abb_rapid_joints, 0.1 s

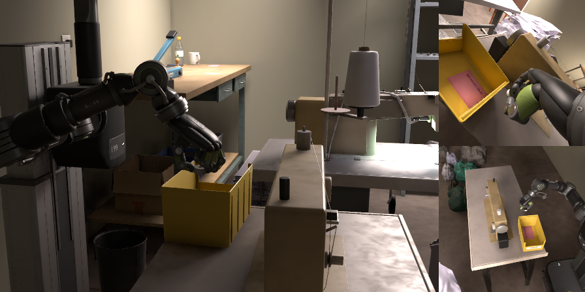R joints 107 94 97 111 -84 -82 6, 431 -310 926, -11 0 -99, 97 21 -11, 11, tips 19 32 97, 21 68 97, 6 50 61, -12 48 55, -26 46 51. Torso joints 623. Camera 705 -1298 1218, -22 95 -22, 97 23 0
MoveAbsJ [106.8,94.1,97.4,110.7,-84.2,-82.3,5.8], vmax, fine, tool0;
g_MoveTo 11.4;
Set_thumb [18.6,31.5,97.1];
Set_index [20.8,67.9,97.5];
Set_middle [6.4,50.4,61.1];
Set_ring [-11.9,48.0,55.3];
Set_little [-25.6,45.7,51.1];
Set_torso [623.1];

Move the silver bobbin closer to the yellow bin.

MoveAbsJ [106.4,98.1,95.0,104.3,-81.9,-76.9,-8.0], vmax, fine, tool0;
g_MoveTo 0.0;
Set_thumb [19.4,36.1,94.5];
Set_index [21.8,61.0,95.0];
Set_middle [6.4,50.4,61.0];
Set_ring [-12.0,47.2,56.0];
Set_little [-25.4,45.8,51.2];
